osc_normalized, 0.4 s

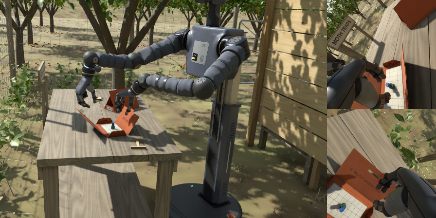R 669 -140 142, -46 -1 -89, 89 1 -46, 24, tips 15 27 125, 24 66 126, 6 66 125, -10 40 66, -21 39 60. L 521 -72 105, 18 -6 -98, -36 93 -13, 32, tips 15 -23 124, 23 -70 125, 6 -70 126, -10 -41 66, -22 -39 59. Base. Camera 1237 1400 616, -52 -80 -29, -85 53 7

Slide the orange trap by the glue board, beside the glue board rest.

[0.000, 0.000, 0.000, 0.000, 0.000, 0.000, 0.49, 0.000, 0.000, 0.000, 0.000, 0.000, 0.000, 0.000, 0.000, 0.000, 0.000, 0.000, 0.000, 0.000, 0.000, 0.000, 0.208, -0.163, -0.186, 0.110, 0.183, 0.153, 0.34, 0.000, 0.000, 0.000, 0.000, 0.000, 0.000, 0.000, 0.000, 0.000, 0.000, 0.000, 0.000, 0.000, 0.000, 0.000, 0.000, 0.000, 0.000]
